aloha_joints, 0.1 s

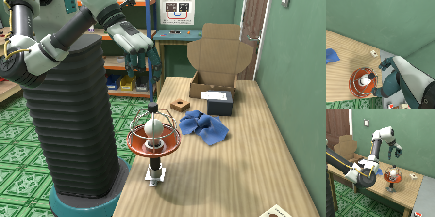R joints 23 47 114 34 -97 37, 482 -439 346, 4 3 -100, 92 -40 2, 63, tips 15 8 124, 24 86 126, 6 86 125, -10 41 66, -21 40 59. Torso joints 448. Base. Camera 632 -1003 574, -15 86 -49, 99 16 -1
[0.404, 0.827, 1.990, 0.587, -1.689, 0.639, 0.65, 0.015, 0.008, 0.124, 0.024, 0.086, 0.126, 0.006, 0.086, 0.125, -0.010, 0.041, 0.066, -0.021, 0.040, 0.059, 0.448, 0.000, 0.000, 0.000]

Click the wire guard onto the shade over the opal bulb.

done
